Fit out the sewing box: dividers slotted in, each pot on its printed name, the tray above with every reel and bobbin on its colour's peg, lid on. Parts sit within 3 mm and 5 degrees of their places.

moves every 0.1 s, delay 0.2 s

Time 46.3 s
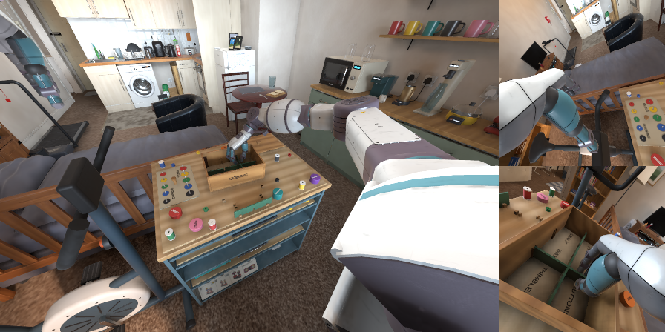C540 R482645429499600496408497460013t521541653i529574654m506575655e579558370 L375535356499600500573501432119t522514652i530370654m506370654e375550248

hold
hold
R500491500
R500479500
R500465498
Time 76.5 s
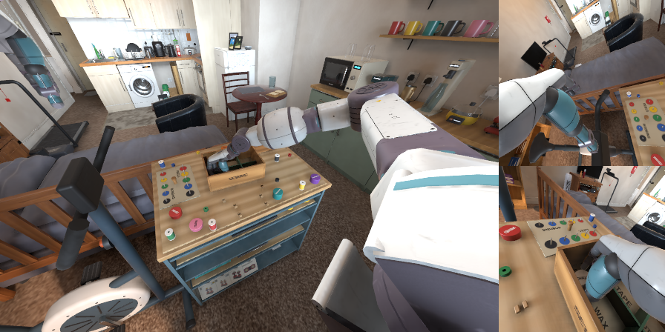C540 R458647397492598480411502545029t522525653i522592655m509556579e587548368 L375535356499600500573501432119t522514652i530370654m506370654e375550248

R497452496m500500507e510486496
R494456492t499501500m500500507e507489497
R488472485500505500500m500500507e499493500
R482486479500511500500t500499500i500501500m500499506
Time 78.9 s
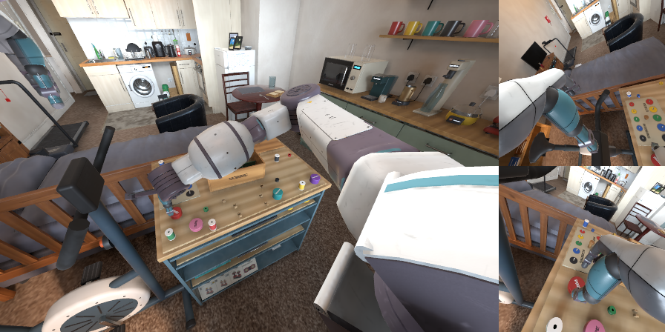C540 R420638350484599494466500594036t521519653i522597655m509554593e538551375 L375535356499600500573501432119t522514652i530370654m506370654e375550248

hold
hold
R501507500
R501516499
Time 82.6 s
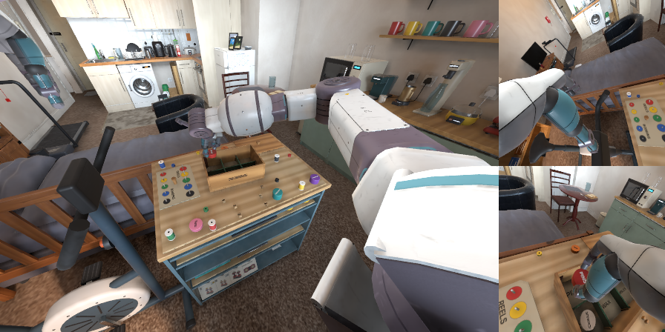C540 R450623419478597510544501590026t522527653i523590655m509556578e562546374 L375535356499600500573501432119t522514652i530370654m506370654e374550248

hold
hold
hold
R500507499
R500515499
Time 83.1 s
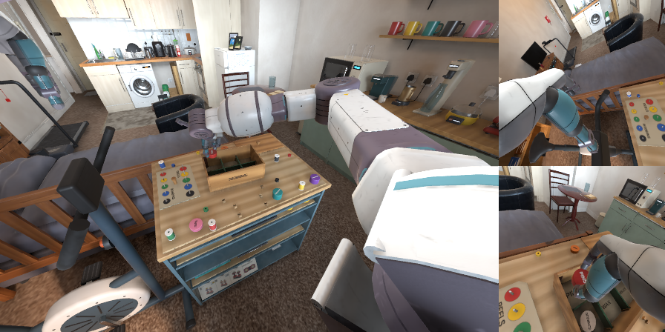C540 R450623419478597510545501589026t522527653i523590655m509556578e562546374 L375535356499600500573501432119t522514652i530370654m506370654e375550248

R500524499
R500528499e495508501
R500529500e494508501
R500528500500500501500e495510500
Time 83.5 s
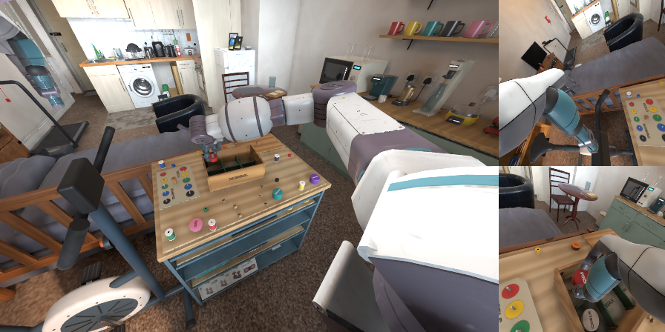C540 R450630419478597510545501590025t522527653i523589655m509556578e561548374 L375535356499600500573501432119t522514652i530370654m506370654e375550248

R500525500e495509500
R501523499
R501517500
R500511501
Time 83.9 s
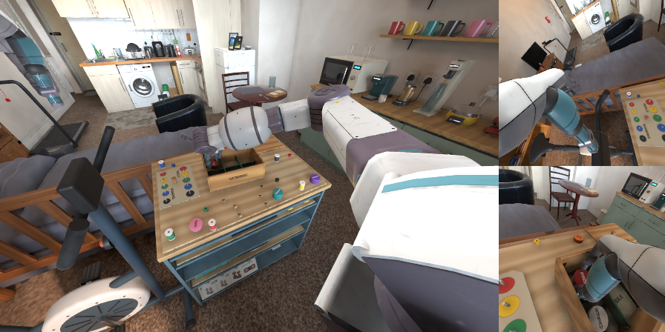C540 R450641419478597510545501589025t522527653i523589655m509556578e559551374 L375535356499600500573501432119t522514652i530370654m506370654e375550248

R499508500
R500508499
hold
hold
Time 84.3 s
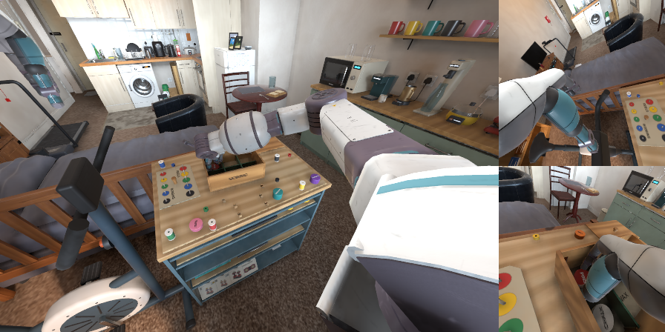C540 R450646419478597510545501590025t522527653i523589655m509556578e558554374 L375535356499600500573501432119t522514652i530370654m506370654e375550248

hold
hold
Rt501506499i500495499
Rt499500500i500499500
Rt500499500i500501500
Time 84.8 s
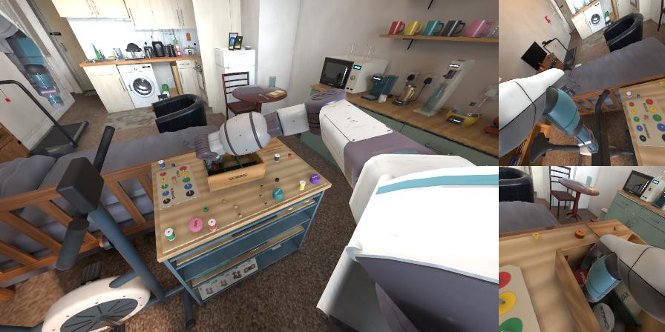C540 R450647419478597510545501590025t522527653i523589655m509556578e558555374 L375535356499600500573501432119t522514652i530370654m506370654e375550248

hold
Rt500499500i500501500
hold
hold
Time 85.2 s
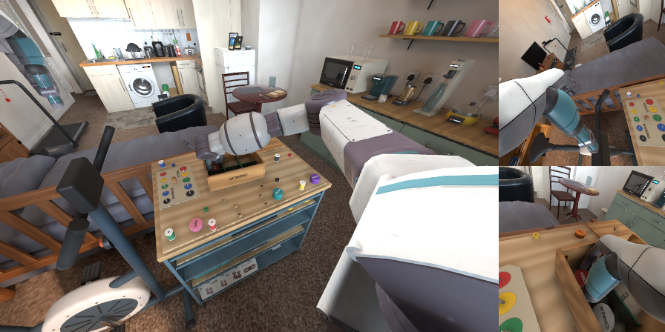C540 R450647419478597510545501590028t521525653i522591655m509556578e558555374 L375535356499600500573501432119t522514652i530370654m506370654e375550248

Rt500499500i500502500
hold
Ri500501500
hold
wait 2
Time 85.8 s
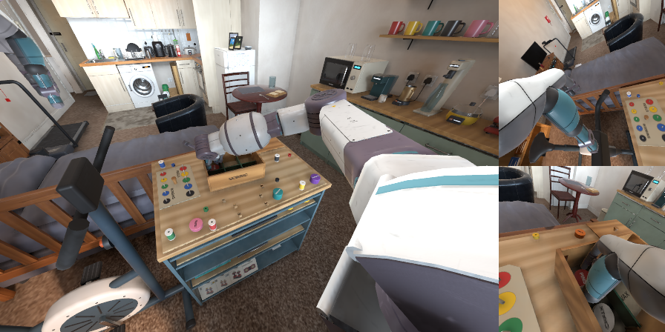C540 R450647419478597510545501590030t521524653i522592655m509556578e558555374 L375535356499600500573501432119t522514652i530370654m506370654e375550248

R500491500
R500480500
R500466501t500499500m500499505e506485500
R500456502i499501500m500500507e507481500
R501454508500500499500m500500507e506482500
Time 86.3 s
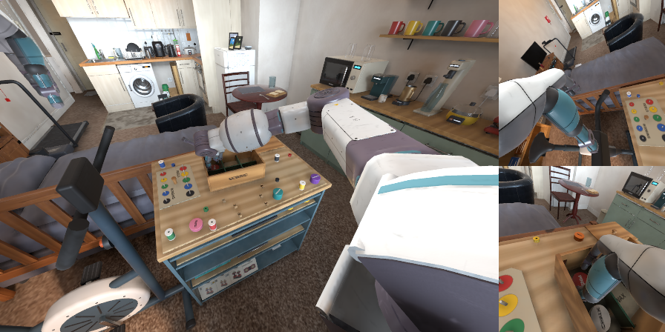C540 R450641418478597510545501590030t521524653i522592655m509555579e559553374 L375535356499600500573501432119t522514652i530370654m506370654e375550248

R503461515499498498500t500498500m500500508e505486500
R504470525498495495500t500498500i500502500m500500507e502487500
R504479531497492493500t500498500i500502500m500499506e499489500
R505487536497490493500e497491500
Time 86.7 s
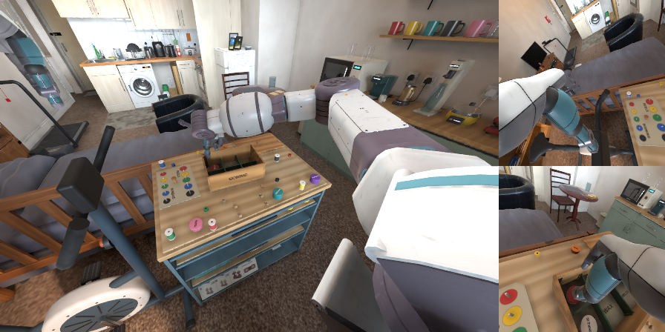C540 R451623423479597509543501590031t521522653i522593655m509555588e562546375 L375534356499600500573501432119t522514652i530370654m506370654e375550248

R506492539497490493500
R507499539498491492500
R506507538499491492500
R506514537499490492500
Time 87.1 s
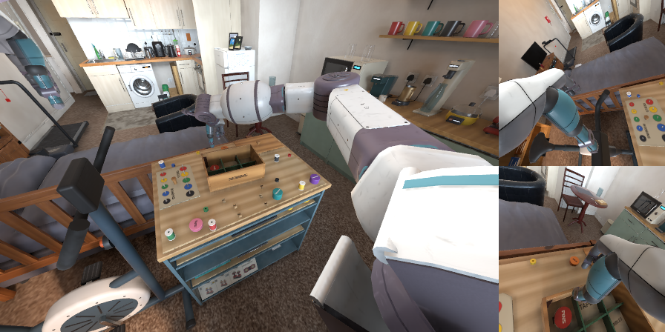C540 R453618439490599502530501595033t521521653i522595655m509554593e560543375 L375535356499600500573501432119t522514652i530370654m506370654e375550248

R505520535499490492500
R505525534500491492500e481507501
R505528532501491492500e479509501
R505529531501491492500e478511500
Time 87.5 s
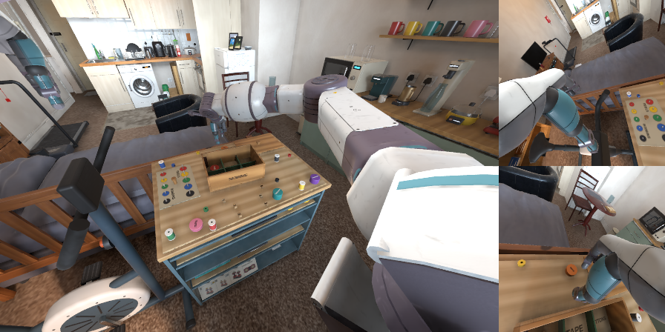C540 R456625454502600498516501599033t521521653i522595655m509554593e553545375 L375535356499600500573501432119t522514652i530370654m506370654e375550248

R504527528501491493500
R503520520501494495500
R503512512501496497500
R501506506
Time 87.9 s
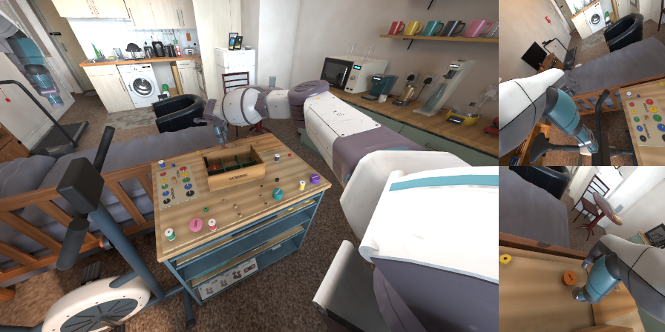C540 R459636467514599499503501600033t521521653i522595655m509554593e543549375 L375535356499600500573501432119t522514652i530370654m506370654e375550248

R501504503
hold
hold
hold
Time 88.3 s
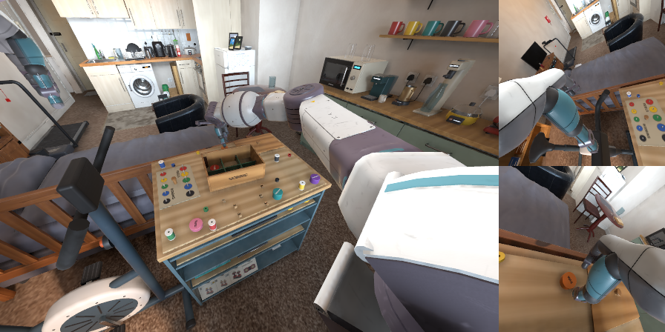C540 R459638469516599500501500600033t521521653i522595655m509554593e540551375 L375535356499600500573501432119t522514652i530370654m506370654e375550248

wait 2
R500507500
R500515500500499499500
R499521500
R499521500t500502500i500498500
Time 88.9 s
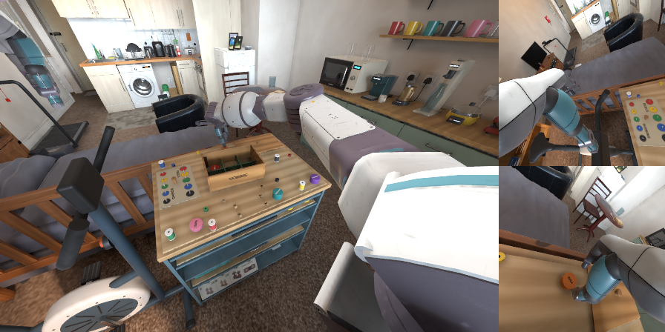C540 R459639469515599500501500600033t521521653i522595655m509554593e540552375 L375535356499600500573501432119t522514652i530370654m506370654e375550248

R500519500t500505500i500495500
R500513500t500505500e496502499
R501507499t500504500i500495500e498500500
Rt500504500i501495500
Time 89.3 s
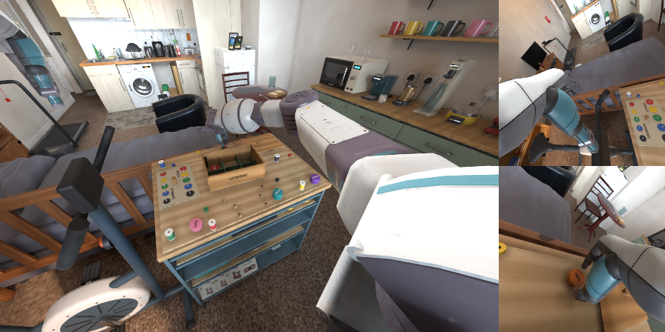C540 R459648469516599500500500600030t521523653i522593655m509554593e538556375 L375535356499600500573501432119t522514652i530370654m506370654e375550248

Ri501495500
Rt500504500i500499500
Rt500503499i500496499
Rt501507498i501492498m500500497
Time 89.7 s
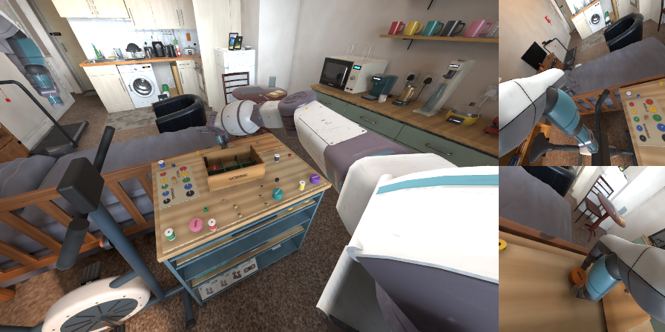C540 R459649469516599500500500600024t521527653i522588655m509554593e537556375 L375535356499600500573501432119t522514652i530370654m506370654e375550248

R500499500t501510498i502487498m500499496
R500491500i502489498
R500480500t501511498i501489498m500500496
R501465495t501512498m500500496
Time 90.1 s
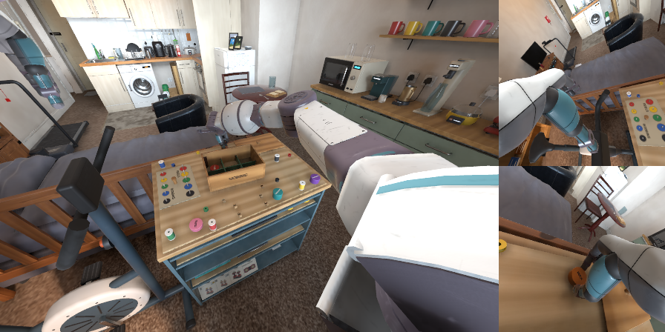C540 R459649469516599500500500600022t521528653i523586655m509553590e537556375 L375535356499600500573501432119t522514652i530370654m506370654e375550248

R503456488500501500500m500500496e520476502
R508456477500505500500m500500496e524476502
R512463467499508499500e526479500
R513471459499509498500m500500496e526484499
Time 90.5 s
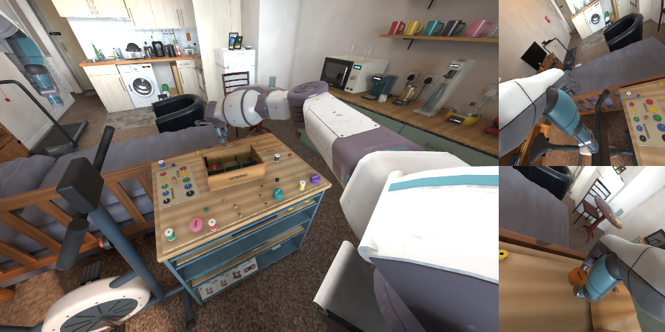C540 R460634466516599501501499600022t521528653i522586655m509553585e543549375 L375535356499600500573501432119t522514652i530370654m506370654e375550248

R514477455499510498500e525485498
R515484453498510498500
R515486453498510498500m500501498
R516492451498510497500
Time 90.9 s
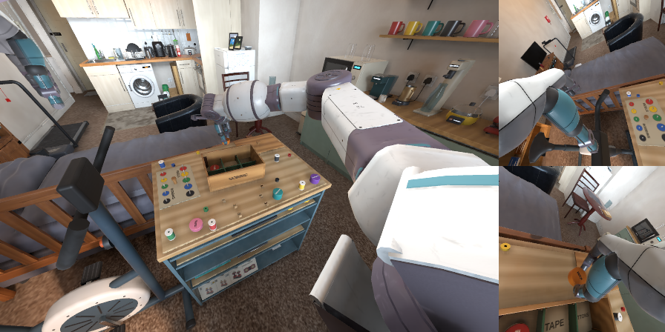C540 R466622448517599499515498599022t521528653i522586655m509553581e555542375 L375535356499600500573501432119t522514652i530370654m506370654e375550248

R517496450498510497500e514497498
R516502450498510498500m500502499e512498498
R516506451498510498500e511500498
R515509454497509498500e509503498
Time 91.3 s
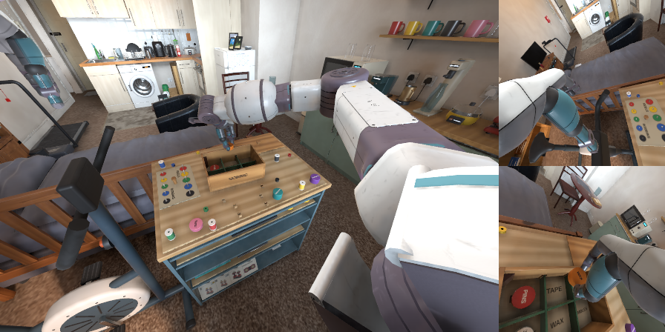C540 R473619427518598496529499596022t521528653i522586655m509554579e564540374 L375535356499600500573501432119t522514652i530370654m506370654e375550248

R514509459497508498500e505503499
R510506471498506498500
R505504483499504498500
R501501492
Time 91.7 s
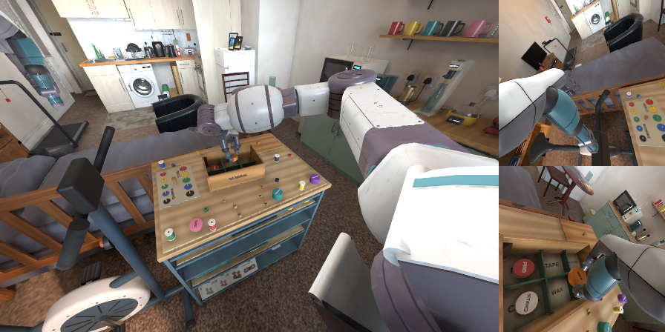C540 R480622408519598492540500592023t521528653i522586655m509556578e570541373 L375535356499600500573501432119t522514652i530370654m506370654e375550248

R501502495
hold
R500500500499501500500
R500500500
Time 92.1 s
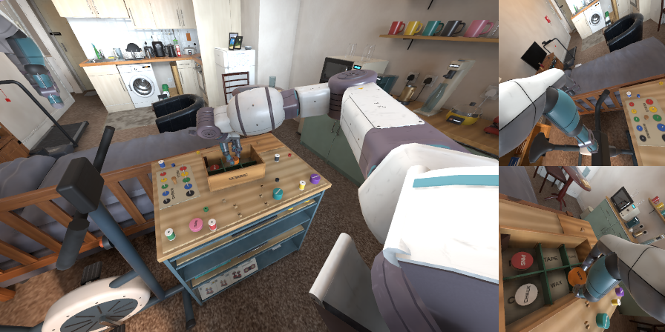C540 R481623405520598491542499591023t521528653i522586655m509556578e570541373 L375535356499600500573501432119t522514652i530370654m506370654e375550248

hold
hold
hold
R500507500
R500515501
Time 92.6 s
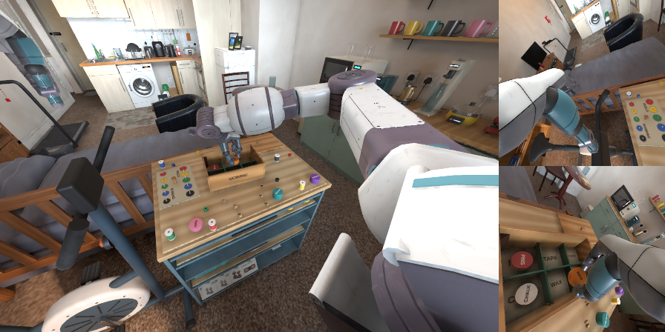C540 R481623405520598490543500590023t521528653i522586655m509556578e570541373 L375535356499600500573501432119t522514652i530370654m506370654e375550248

R500523501
R499527501
R499529500e495507501
R500529500e494507501
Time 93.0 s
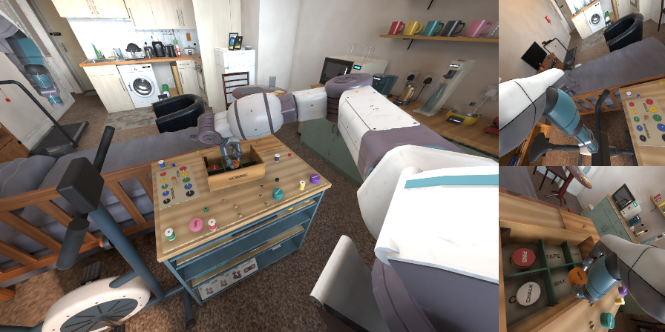C540 R481630405520597490543500590023t521528653i522586655m509556578e569543373 L375535356499600500573501432119t522514652i530370654m506370654e375550248

R500526500e495507501
R501523499
R500516500
R500511500
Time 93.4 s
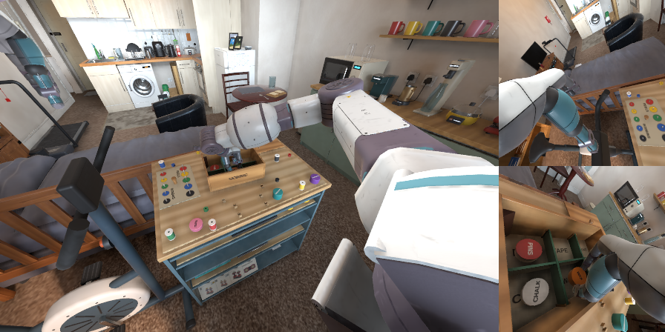C540 R481642405520597490543500590023t521528653i522586655m509556578e566547374 L375535356499600500573501432119t522514652i530370654m506370654e375550248

R500509500
R500507500
R500504500
hold
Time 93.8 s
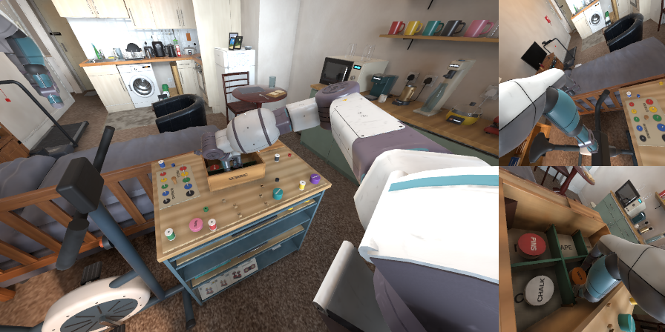C540 R481647405520597490543500590023t521528653i522586655m509556578e565549374 L375534356499600500573501432119t522514652i530370654m506370654e375550248

hold
hold
Rt501506499i501495499
Rt500501500i500499500
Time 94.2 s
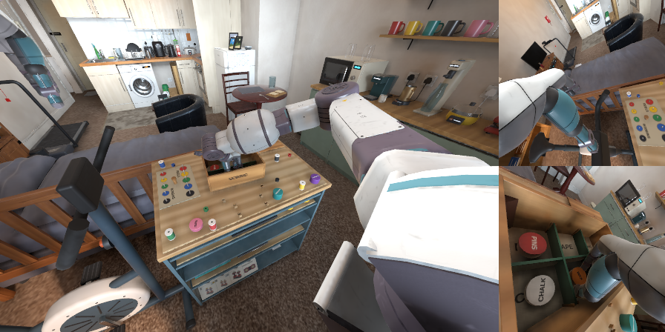C540 R481647405520598490543500590023t521528653i522586655m509556578e564550374 L375535356499600500573501432119t522514652i530370654m506370654e375550248

Rt500499500i500501500
Rt500499500
hold
hold
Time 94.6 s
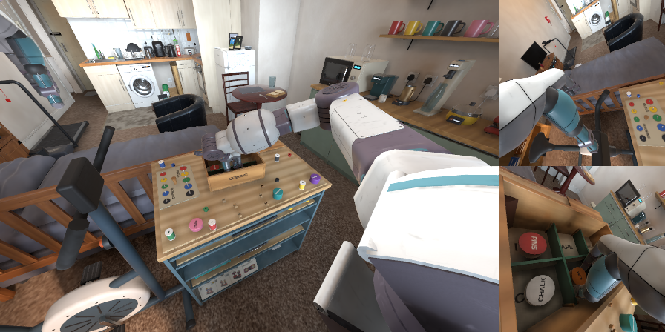C540 R481647405520598490543500590026t521526653i522588655m509556578e565550374 L375535356499600500573501432119t522514652i530370654m506370654e375550248

Rt500499500i500501500
Rt500498500
Ri500501500
Rt500499500i500502500m500499502
Rt500501500m500499507
Rt500501500
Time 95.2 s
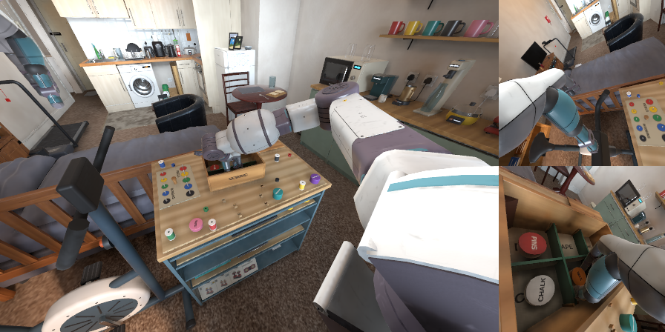C540 R481647405520598490543500590028t521525653i522589655m509556578e565550374 L375535356499600500573501432119t522514652i530370654m506370654e375550248

Rm500500507
R500498500m499500507
R500490500m499500506
R500479500m500499505
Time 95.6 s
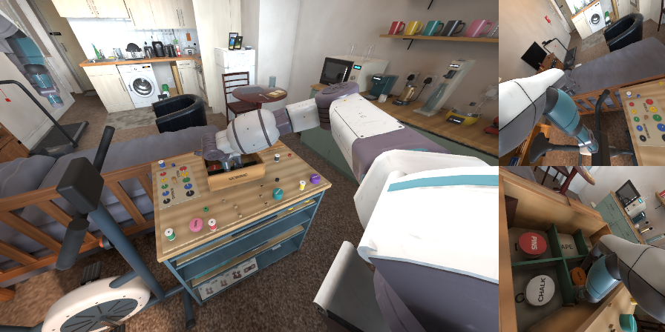C540 R481647405520598490543500590027t521525653i522591655m509555587e565550374 L375535356499600500573501432119t522514652i530370654m506370654e375550248

R500464500m500500502e507485499
R504453499m500500501e511481498
R515452499499502499500m500500501e523483495
R529459498499505499500t500498500i499502500e529489493
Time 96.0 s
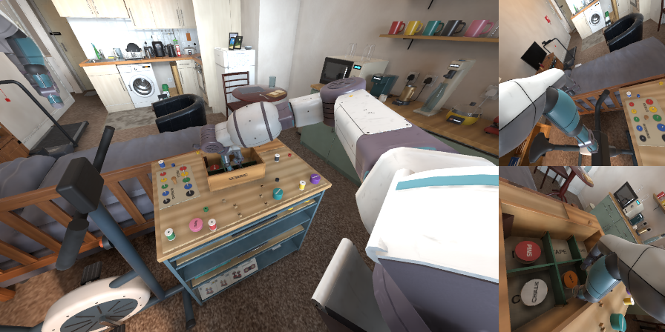C540 R481636405520598491543500590027t521525653i522591655m509554592e567547373 L375535356499600500573501432119t522514652i530370654m506370654e375550248

R542473498499507499500t500494500i499505500e536493490
R552487497499509498500
R555492498499510498500
R555495497499509498500
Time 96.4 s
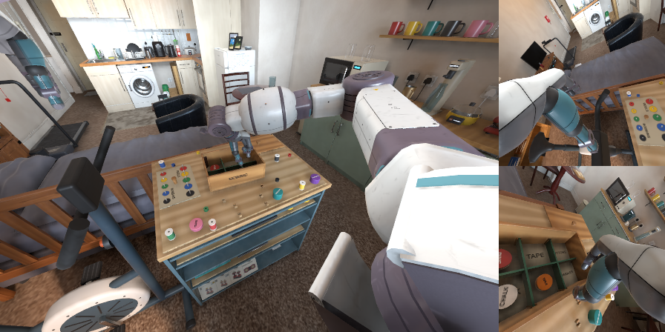C540 R495621404520597488550500587032t521522653i522594655m509554593e579541371 L375535356499600500573501432119t522514652i530370654m506370654e375550248

R555497497499509498500
R555499497499510498500
R555502497499510498500
R555504497499509498500
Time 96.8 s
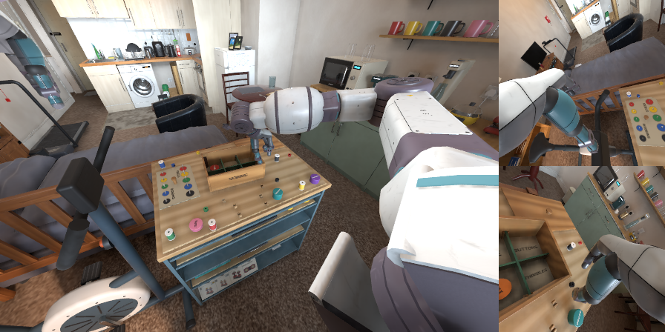C540 R518619403519597485561500579035t521520653i521596655m509554593e598543363 L375535356499600500573501432119t522514652i530370654m506370654e375550248

R554508497498509498500
R554511497498509499500
R553513498499510499500
R552515498499510498500
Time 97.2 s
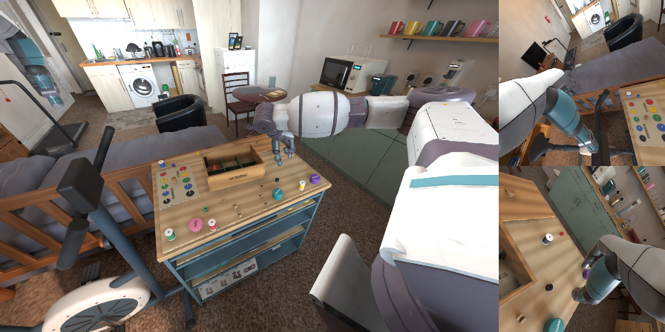C540 R542621401519596480572500570035t521520653i521596655m509554593e615546353 L375535356499600500573501432119t522514652i530370654m506370654e375550248

R552517497499509498500e526506475
R552518497499509499500e526507473
R549516498500508499500e523507475 Le501501501
R543513498500507499500
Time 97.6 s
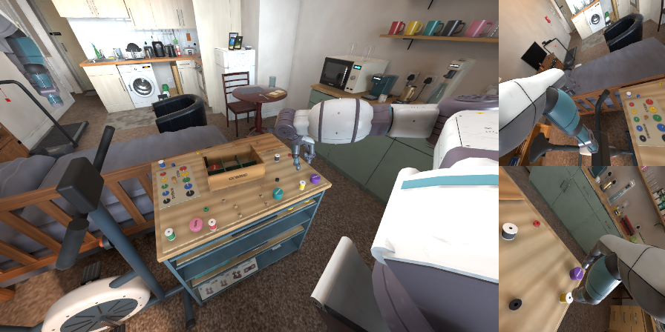C540 R565627400517596476581500559035t521520653i521596655m509554593e628547342 L375534356499600500573501432119t522514652i530370654m506370654e375549248

R530511498499505499500
R518507498499503499500
R507502500500502499500
R503501500
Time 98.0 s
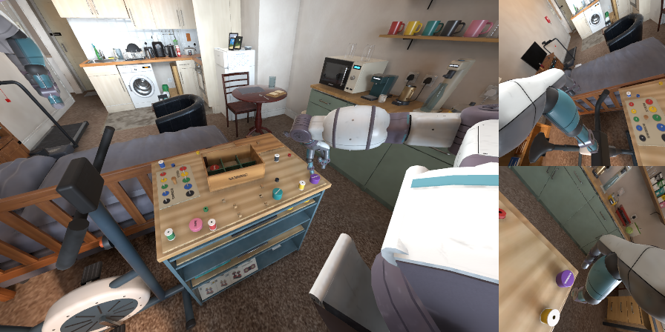C540 R580633399516595473586500551035t521520653i521596655m509554593e636549333 L375535356499600500573501432119t522514652i530370654m506370654e375550249

R502501500
hold
hold
hold
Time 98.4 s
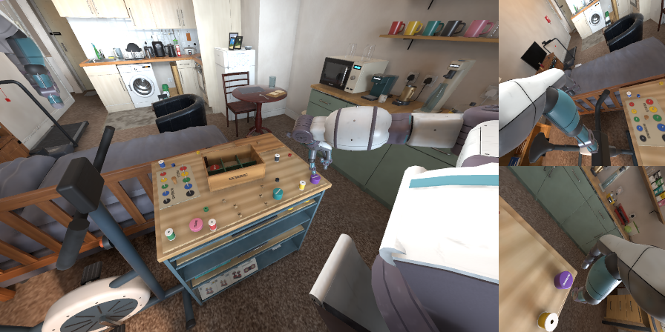C540 R582634399516595473587500550035t521520653i521596655m509554593e637549332 L375535356499600500573501432119t522514652i530370654m506370654e375550248

hold
R499510500
R499519500
R500525500500500501500
R500525500t500503500i500498500
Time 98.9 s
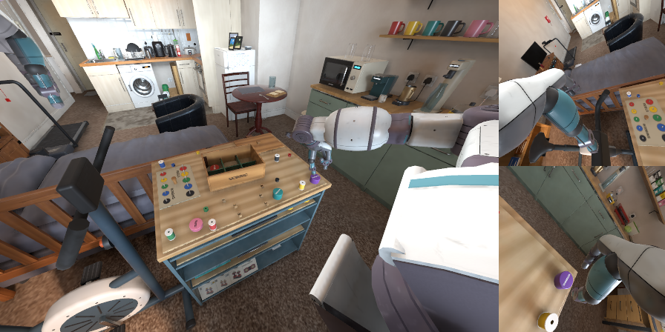C540 R582635399516595473587499550035t521520653i521596655m509554593e637549332 L375535356499600500573501432119t522514652i530370654m506370654e375550248

R500521500t500506500i501495500
R500515500501500500500
R500508500t500504500i501494500
Rt500503500i500495500
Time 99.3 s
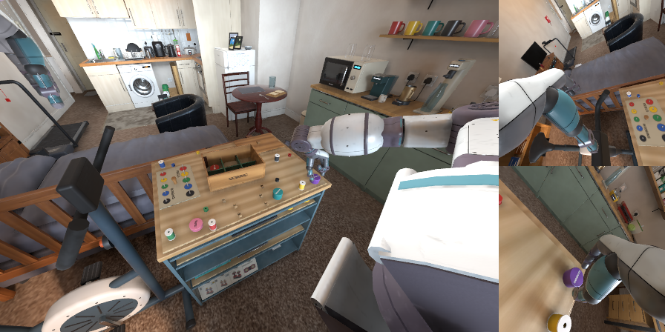C540 R582646399515595473587500550032t521522653i522594655m509554593e634549335 L375535356499600500573501432119t522514652i530370654m506370654e375550248

Rt500503500i500495500
Rt500501500i500498500
Rt501505499i501494499m500500498
Rt501509499i501490498m500499496
